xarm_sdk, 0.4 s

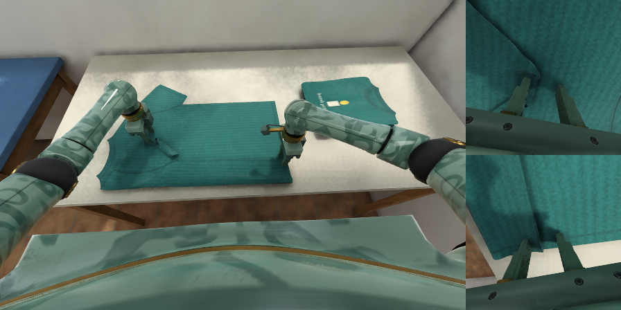R 405 -204 825, -11 0 -99, 99 1 -11, 40. L 528 302 824, -2 -1 -100, 100 -1 -2, 40. Base. Camera 108 -3 1425, 46 -2 -89, -5 -100 0
right.set_servo_cartesian([404.8, -203.7, 824.5, -173.6, 0.1, 90.4])
right.set_gripper_position(307)
left.set_servo_cartesian([527.7, 301.5, 823.5, -179.1, 0.4, 89.7])
left.set_gripper_position(313)
base.move(0.0, 0.0, 0.0)

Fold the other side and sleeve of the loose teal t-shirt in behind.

right.set_servo_cartesian([426.9, -203.6, 823.4, -176.3, 0.2, 90.4])
left.set_servo_cartesian([552.9, 299.7, 823.7, -182.7, 0.3, 89.7])
base.move(-0.1, 0.0, 0.0)
